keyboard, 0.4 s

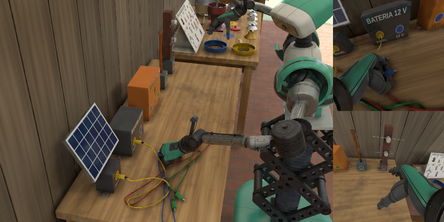R 281 723 1915, -27 90 -34, -79 -1 61, 96, tips 15 -12 123, 21 106 124, 4 106 125, -13 107 122, -28 104 102. L 26 992 1216, 5 92 40, 99 -1 -11, 2, tips 18 -34 105, 20 -58 107, 7 -44 69, -10 -40 62, -21 -40 56. Base. Camera 1807, 0 53 85, 100 0 0

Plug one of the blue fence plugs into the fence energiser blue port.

L> d1 r2 x2 index 0 0 -1 middle 0 0 -4 ring 0 -1 -4 little -1 -1 -3
